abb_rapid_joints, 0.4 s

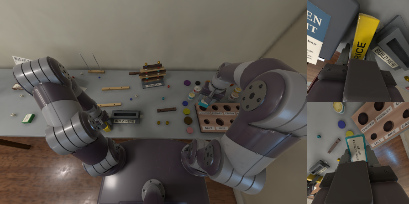R joints 19 -12 28 112 0 47 8, 344 -287 221, 9 -3 -100, -47 -88 -2, 49. L joints 31 18 29 125 0 12 0, 274 318 29, -5 -3 -100, 51 -86 0, 47. Torso joints 707. Base. Head 0 57. Camera 11 0 719, 54 0 -84, 0 -100 0
T_ROB_R: MoveAbsJ [19.3,-12.4,27.8,111.7,0.2,47.3,8.4], vmax, fine, tool0;
T_ROB_R: g_MoveTo 49.0;
T_ROB_L: MoveAbsJ [31.1,17.9,28.7,124.6,-0.3,12.2,-0.5], vmax, fine, tool0;
T_ROB_L: g_MoveTo 46.8;
Set_torso [706.7];
Set_base [0.0,0.0,0.0];
Set_head [0.1,57.0];

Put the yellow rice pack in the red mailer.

T_ROB_R: g_MoveTo 47.3;
T_ROB_L: MoveAbsJ [31.0,18.1,28.5,124.2,-0.7,12.4,0.1], vmax, fine, tool0;
T_ROB_L: g_MoveTo 43.8;
